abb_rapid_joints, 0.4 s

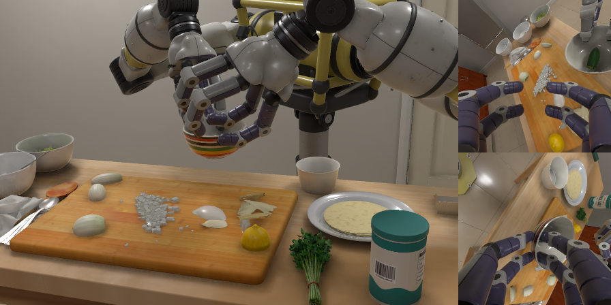R joints 80 0 -57 97 -106 91 -167, 595 251 144, 13 53 -84, 21 81 54, 2, tips 30 -13 234, 29 15 234, -29 13 235, -29 -14 234. L joints 73 72 -44 106 -78 75 -145, 738 467 220, 51 -51 -69, -85 -16 -51, 48, tips 29 37 210, 29 -37 211, -29 -37 211, -29 37 211. Torso joints 528. Camera 1262 1350 558, -52 -78 -36, -82 57 -4
T_ROB_R: MoveAbsJ [79.8,0.0,-57.5,97.0,-106.3,91.2,-166.6], vmax, fine, tool0;
T_ROB_R: g_MoveTo 1.8;
T_ROB_R: Set_thumb [29.6,-12.7,233.9];
T_ROB_R: Set_index [29.5,14.7,233.9];
T_ROB_R: Set_middle [-29.5,13.3,234.7];
T_ROB_R: Set_ring [-29.5,-13.7,234.3];
T_ROB_L: MoveAbsJ [73.4,71.5,-44.3,106.1,-78.2,74.8,-145.1], vmax, fine, tool0;
T_ROB_L: g_MoveTo 48.0;
T_ROB_L: Set_thumb [29.5,37.0,210.4];
T_ROB_L: Set_index [29.5,-36.6,210.9];
T_ROB_L: Set_middle [-29.5,-36.7,210.8];
T_ROB_L: Set_ring [-29.5,36.8,210.7];
Set_torso [527.9];

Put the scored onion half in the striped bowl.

T_ROB_R: MoveAbsJ [79.5,0.2,-57.5,97.5,-106.6,90.8,-166.5], vmax, fine, tool0;
T_ROB_R: g_MoveTo 0.0;
T_ROB_R: Set_thumb [28.6,8.2,223.9];
T_ROB_R: Set_index [31.5,-16.3,217.9];
T_ROB_R: Set_middle [-27.5,-10.7,224.5];
T_ROB_R: Set_ring [-27.5,10.4,223.3];
T_ROB_L: MoveAbsJ [78.5,70.0,-50.0,105.6,-79.6,73.7,-145.5], vmax, fine, tool0;
T_ROB_L: Set_index [29.5,-36.8,210.5];
T_ROB_L: Set_middle [-29.5,-36.6,210.5];
T_ROB_L: Set_ring [-29.5,37.2,210.8];
Set_torso [530.6];
